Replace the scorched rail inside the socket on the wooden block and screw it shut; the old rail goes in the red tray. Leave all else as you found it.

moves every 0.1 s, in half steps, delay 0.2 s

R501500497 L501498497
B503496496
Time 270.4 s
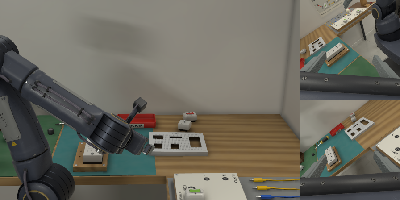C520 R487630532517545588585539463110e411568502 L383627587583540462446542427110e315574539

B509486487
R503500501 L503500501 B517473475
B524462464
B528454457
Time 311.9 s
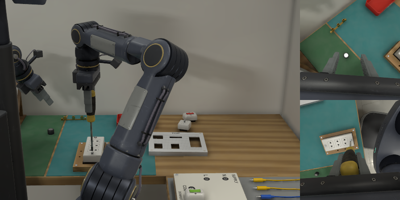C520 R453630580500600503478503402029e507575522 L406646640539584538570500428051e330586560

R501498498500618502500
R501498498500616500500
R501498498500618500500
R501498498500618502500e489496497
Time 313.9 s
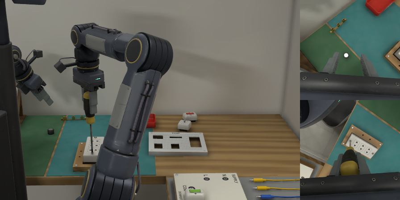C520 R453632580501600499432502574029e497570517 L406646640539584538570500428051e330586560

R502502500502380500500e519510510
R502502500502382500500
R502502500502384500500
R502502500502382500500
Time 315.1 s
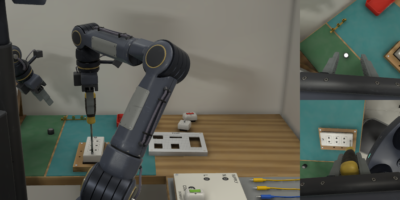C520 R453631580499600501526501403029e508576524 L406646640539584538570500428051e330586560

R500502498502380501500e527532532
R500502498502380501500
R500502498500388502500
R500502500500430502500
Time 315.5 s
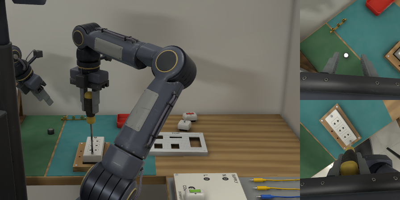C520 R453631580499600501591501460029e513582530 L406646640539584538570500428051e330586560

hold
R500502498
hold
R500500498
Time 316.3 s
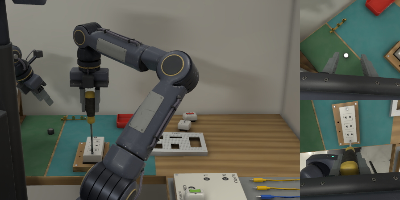C520 R453631580498600500600502500029e516586534 L406646640539584538570500428051e330586560

R500498498500614500500e482470468
R501498498502614500500
R501498498500616500500
R501498498500618502500
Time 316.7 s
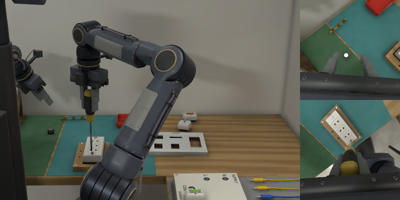C520 R453630580498600501577502437029e513581529 L406646640539584538570500428051e330586560

R502498500500618502500
R501498498500616500500e482486484
R501498498500618500500
R501498498500618502500
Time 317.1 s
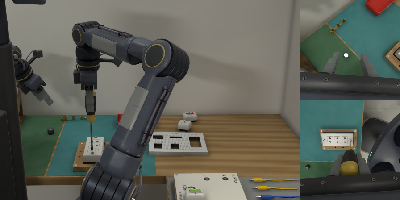C520 R453630581499600502500502400029e508575522 L406646640539584538570500428051e330586560

R501498498500618502500
R501498498500618500500
R501500498500618500500
R500498498500618502500
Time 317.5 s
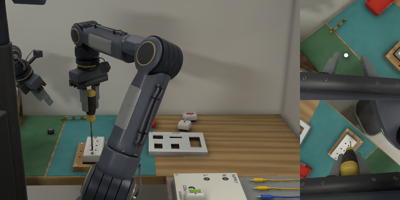C520 R453630580501600502422502437029e503573519 L406646640539584538570500428051e330586560

R499498496500616502500e491496496
R501498496500616500500
R501500498500616500500
R500498498502616501500
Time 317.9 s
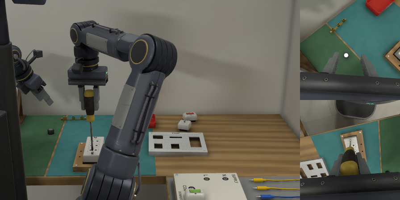C520 R453630580502600500402502522029e500571518 L406646640539584538570500428051e330586560

R501498498502616501500
R501498496500616502500
R501498498500618502500
R500500498500608500500
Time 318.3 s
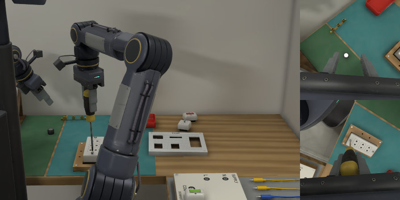C520 R453630580501600499455501589029e497570516 L406646640539584538570500428051e330586560

R500506498500566500500
R500512498500518500500
R501508498500460500500
R501502498500414500500
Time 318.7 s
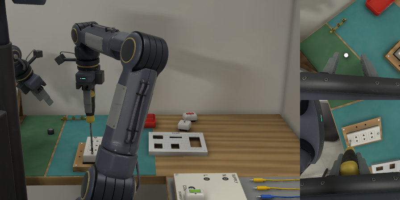C520 R453631580501600499515501599029e495569515 L406646640539584538570500428051e330586560

R503500497500392500500e515508511
R501500498500390500500
R501500498500390500500
R501498498501392498500
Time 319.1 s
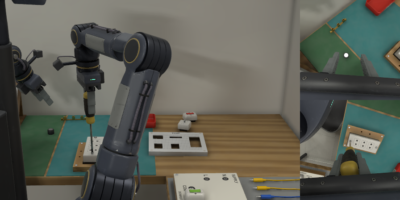C520 R453631580501600499454501589029e497570516 L406646640539584538570500428051e330586560

R502498500501392498500
R502500500501392498500
R502500500501392498500
R502500500502390500500
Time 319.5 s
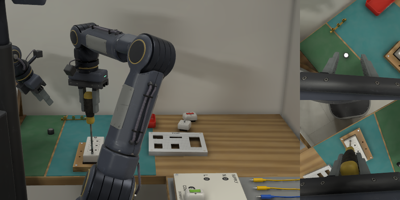C520 R453631580502600500404502528029e499571517 L406646640539584538570500428051e330586560

R502500500502392500500e519510512
R500500500501390498500
R500500500502392500500
R500500500502392500500
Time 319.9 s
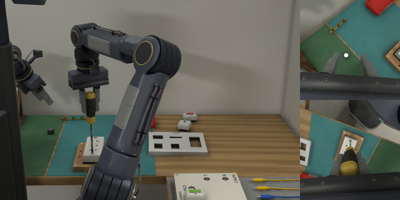C520 R453631580501600501415502448029e502572519 L406646640539584538570500428051e330586560

R500500500502392500500
R500500500502390500500
R500500500502390500500
R500500498502400501500e523516517
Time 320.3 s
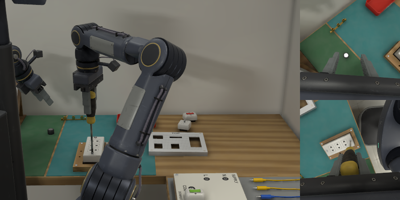C520 R453631580500600501481501402029e506574522 L406646640539584538570500428051e330586560

R500500498502436501500
hold
hold
hold
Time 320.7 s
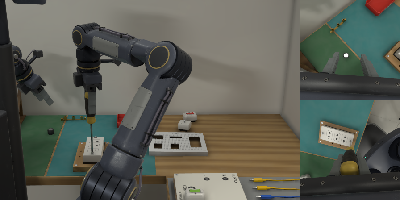C520 R453631580499600501538501408029e510577525 L406646640539584538570500428051e330586560

R500490498
R500482500
R500480500502504501500
R500482500500512500500
R501482504500532500500
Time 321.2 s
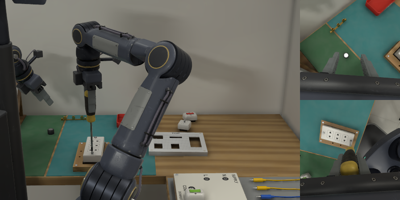C520 R453630581499600502538502407029e509577525 L406646640539584538570500428051e330586560

R500484510500556500500
R502490516499578502500
R501498522499592502500
R502500524499596502500
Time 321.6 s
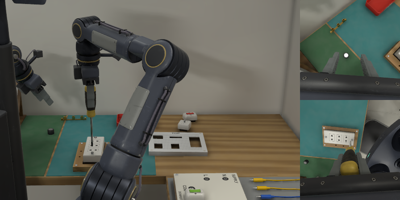C520 R453626582499600502515502401029e507576524 L406646640539584538570500428051e330586560

R501500522498598500500
R501500520498598500500e484500512
R501500522499600502500e485502514
R503500522500596502500
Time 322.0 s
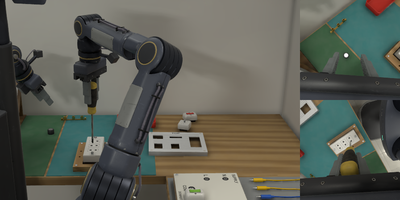C520 R453626588499600501446500416029e503575526 L406646640539584538570500428051e330586560

R501498522500598500500
R501498522498598500500
R501500522498598500500
R503500522498596500500
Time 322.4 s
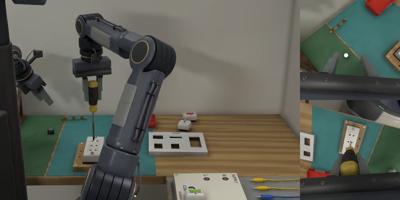C520 R454626593499600501403500475029e499575528 L406646640539584538570500428051e330586560

R501500522500598500500
R501500520500598500500
R501498520500598500500e485502514
R501498522500598500500
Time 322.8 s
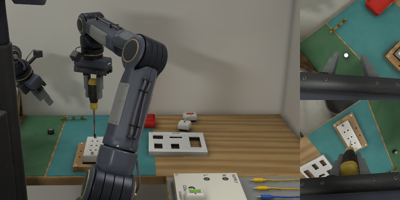C520 R454627598499600500412500548029e494574531 L406646640539584538570500428051e330586560

R504500524498600500500
R503500522500600500500
R503500522500596500500
R501498520500592500500
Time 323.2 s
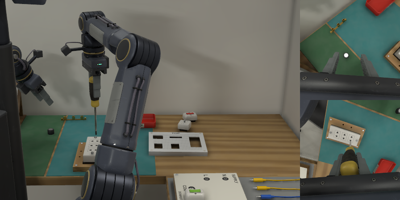C520 R454627604499600499468501595029e490575534 L406646640539584538570500428051e330586560

R501500520500588498500
R501500514500566498500
R502498508500546500500
R502498501500522500500
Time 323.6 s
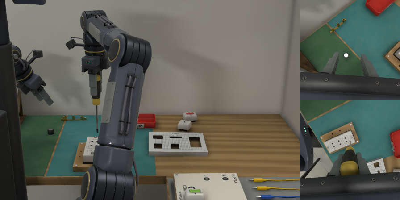C520 R455627609500600499536501593029e485575537 L406646640539584538570500428051e330586560

hold
hold
R495504497500496500500
R491510498500494500500
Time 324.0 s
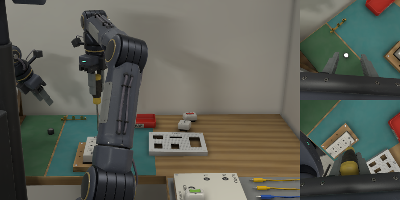C520 R455627610500600499556501583029e483575538 L406646640539584538570500428051e330586560

R489512499500492502500
R491510496502492501500
R495510497
R498510499
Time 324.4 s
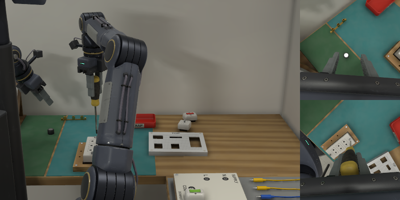C520 R453629611499600498552502585029e483576539 L406646640539584538570500428051e330586560

R501512498
R501510498500492500500
R501510498500452500500e513508511
R501510498498410499500
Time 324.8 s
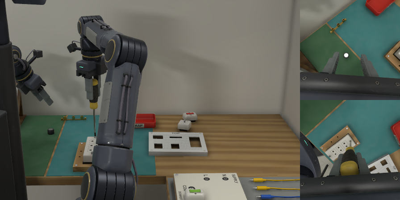C520 R452631611499600499551501586029e483576538 L406646640539584538570500428051e330586560

R503510497498392500500
R503510497498388500500
R503510497500388500500
R501510498498386499500
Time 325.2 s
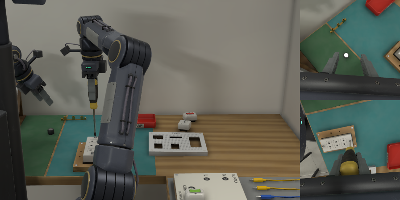C520 R452631611500600500497500600029e486577540 L406646640539584538570500428051e330586560

R501510498498386499500e520516516
R503510497498384499500e522516515
R503510495498384499500e522514513
R503510495498388499500
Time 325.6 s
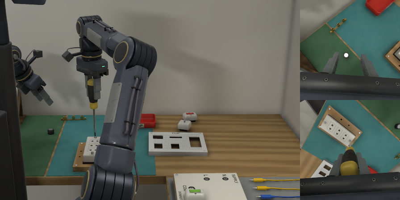C520 R452631611501600500424501565029e489579542 L406646640539584538570500428051e330586560

R503510497498388499500
R503510497498386499500
R503508497498386499500
R503508497498386499500
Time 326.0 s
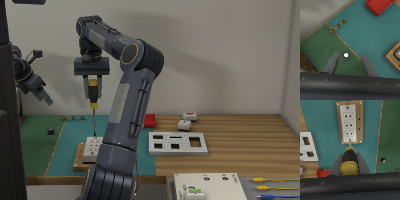C520 R452631611501600502401501485029e493581544 L406646640539584538570500428051e330586560

R503508497499384496500e519522518
R503508495500386498500
R503508497500388498500
R503508497500386498500
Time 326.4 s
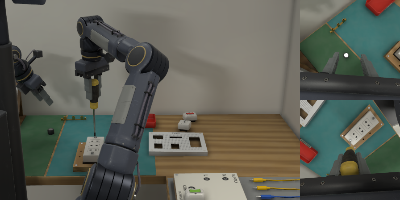C520 R452631611500600502447502415029e497584546 L406646640539584538570500428051e330586560

R503508497500386498500
R503508497500388498500e516526523
R503508497500386498500
R504508499500386498500
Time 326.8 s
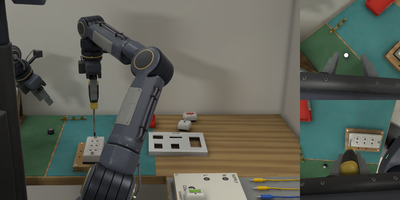C520 R452631611498600502528502404029e500588549 L406646640539584538570500428051e330586560

R503508497500386498500
R503508497500396498500
R503508497500434500500
hold
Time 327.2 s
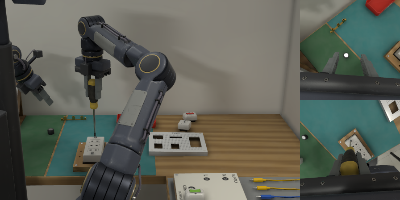C520 R452631611498600500591502458029e502592553 L406646640539584538570500428051e330586560

hold
R502508500500498498500
hold
hold
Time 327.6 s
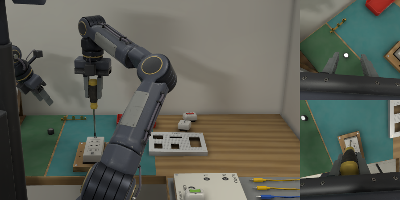C520 R452631610498600500599502486029e503593553 L406646640539584538570500428051e330586560

R503496497
R503486497500508498500e490486492
R501484498500550500500e486478485
R500492498500594500500
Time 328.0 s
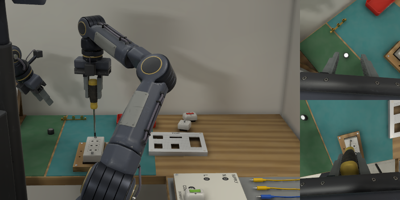C520 R452631611498600500599502486029e503593554 L406646640539584538570500428051e330586560

R501498498500612500500
R501498498502616500500
R501498498502618500500
R501498498500616500500e489486488
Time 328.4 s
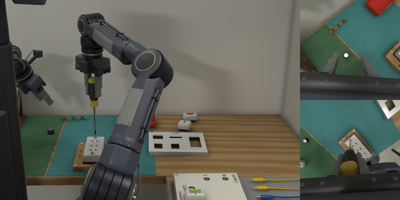C520 R452630611499600500575501434029e500589550 L406646640539584538570500428051e330586560

R501500498500616502500
R501500498500616502500
R501498498500618500500
R501498498500616500500
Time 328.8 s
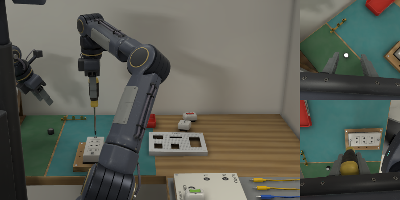C520 R452630611500600501497501400029e497585547 L406646640539584538570500428051e330586560

R501498498500618500500e486490493
R501498496500616500500
R501498498500616502500
R500498498500618502500
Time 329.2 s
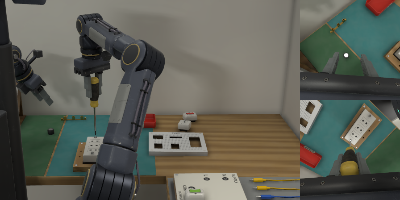C520 R452630611501600501420502440029e493581544 L406646640539584538570500428051e330586560

R501498498500618500500
R501498498500616500500
R501498498500616500500
R501498496500618500500e486496495
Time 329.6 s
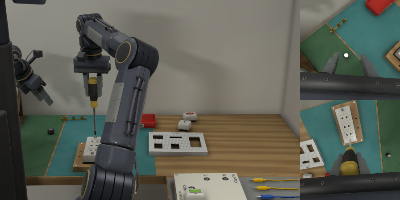C520 R452630611501600500403501524029e489579542 L406646640539584538570500428051e330586560

R501498496500618500500
R501498498502618501500
R500498498502618501500
R501500496500608500500
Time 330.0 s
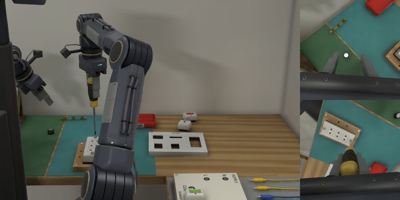C520 R452630610501600498458502591029e485577540 L406646640539584538570500428051e330586560

R501508498500566500500
R501514498500514500500
R501510498500454500500
R501502498500408500500
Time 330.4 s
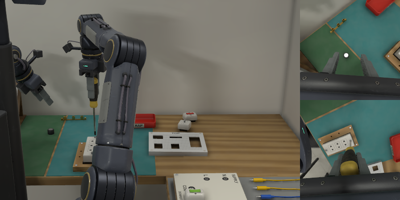C520 R452631610500600499529501596029e482575538 L406646640539584538570500428051e330586560

R501498498500386500500
R501498498500382500500e524512513
R501498498500382500500
R502498500500382500500
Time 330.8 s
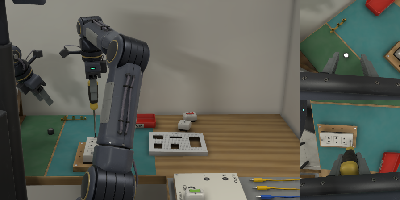C520 R452632610501600499473501596029e484577540 L406646640539584538570500428051e330586560

R501498498500382500500
R501498498500386500500
R501498498500382500500
R501498498500384500500
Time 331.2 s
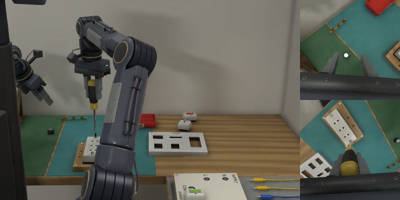C520 R452632611501600500408501540029e489579542 L406646640539584538570500428051e330586560

R500498498500382500500e522516515
R500498498500382500500
R502498500500382500500
R501498498500384500500
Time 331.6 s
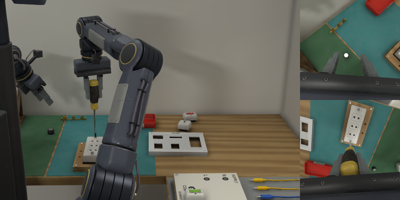C520 R452632611501600501411501455029e493581544 L406646640539584538570500428051e330586560

R501498498502384500500
R499498496502384500500
R501498498500380500500e517522518
R501500498500384500500
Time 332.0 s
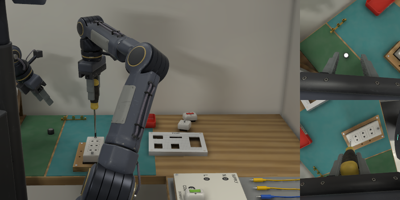C520 R452632611500600502478501402029e497584546 L406646640539584538570500428051e330586560

R501500498500382500500
R500498498500384500500
R500498498502384500500e511524520
R501498498502388500500
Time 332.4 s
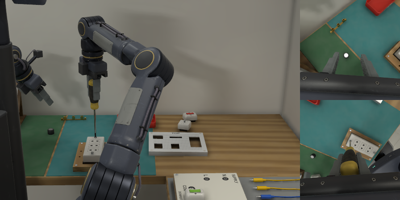C520 R452632611499600501563501422029e500588549 L406646640539584538570500428051e330586560

R501498498500430500500
R500498498500476500500
hold
R501498496
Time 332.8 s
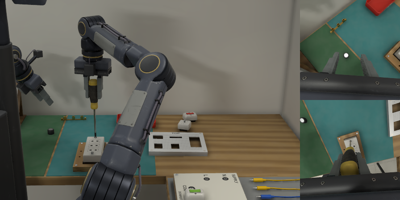C520 R452632611498600500599501484029e502592553 L406646640539584538570500428051e330586560

hold
R501490498
R501482498
R501480498500504500500
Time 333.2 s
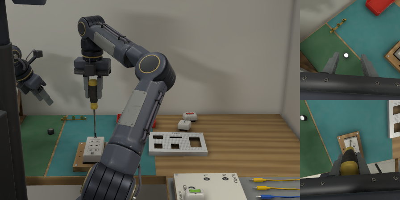C520 R452632611499600500599501486029e502592552 L406646640539584538570500428051e330586560

R501482498500514500500
R501482498500540500500
R501484498500564500500
R501490498500584500500
